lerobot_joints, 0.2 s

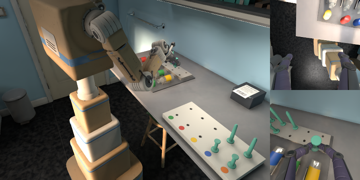R joints 19 13 -23 100 -12 -69 123, 539 -200 108, 70 7 -71, 10 -100 1, 12, tips 0 -13 146, 0 15 147. L joints 104 33 -95 137 -84 10 -76, 272 215 200, 0 0 -100, 0 -100 0, 126, tips 0 75 146, 0 -74 147. Torso joints 651. Base. Camera -325 -910 671, 49 66 -57, 78 -62 -4
{"right_j1.pos": 19.3, "right_j2.pos": 13.0, "right_j3.pos": -23.0, "right_j4.pos": 100.3, "right_j5.pos": -12.2, "right_j6.pos": -69.4, "right_j7.pos": 123.5, "right_grip.pos": 9, "right_thumb_x.pos": 0.0, "right_thumb_y.pos": -13.5, "right_thumb_z.pos": 145.6, "right_index_x.pos": 0.0, "right_index_y.pos": 14.9, "right_index_z.pos": 147.0, "left_j1.pos": 103.6, "left_j2.pos": 33.5, "left_j3.pos": -94.7, "left_j4.pos": 137.0, "left_j5.pos": -83.6, "left_j6.pos": 9.7, "left_j7.pos": -76.3, "left_grip.pos": 100, "left_thumb_x.pos": 0.0, "left_thumb_y.pos": 74.6, "left_thumb_z.pos": 146.0, "left_index_x.pos": 0.0, "left_index_y.pos": -74.0, "left_index_z.pos": 146.6, "t1.pos": 651.2, "forward.pos": 0.0, "left.pos": 0.0, "turn_left.pos": 0.0}

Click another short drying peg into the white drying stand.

{"right_j1.pos": 12.3, "right_j2.pos": 13.4, "right_j3.pos": -12.0, "right_j4.pos": 108.0, "right_j5.pos": -17.2, "right_j6.pos": -71.9, "right_j7.pos": 122.3, "right_grip.pos": 0, "right_thumb_x.pos": 0.0, "right_thumb_y.pos": -1.9, "right_thumb_z.pos": 140.3, "right_index_x.pos": 0.0, "right_index_y.pos": -4.4, "right_index_z.pos": 137.9, "left_j1.pos": 103.6, "left_j2.pos": 33.4, "left_j3.pos": -94.7, "left_j4.pos": 137.0, "left_j5.pos": -83.6, "left_j6.pos": 9.6, "left_j7.pos": -76.3, "left_grip.pos": 100, "left_thumb_x.pos": 0.0, "left_thumb_y.pos": 74.6, "left_thumb_z.pos": 146.0, "left_index_x.pos": 0.0, "left_index_y.pos": -74.0, "left_index_z.pos": 146.6, "t1.pos": 651.1, "forward.pos": 0.0, "left.pos": 0.0, "turn_left.pos": 0.0}
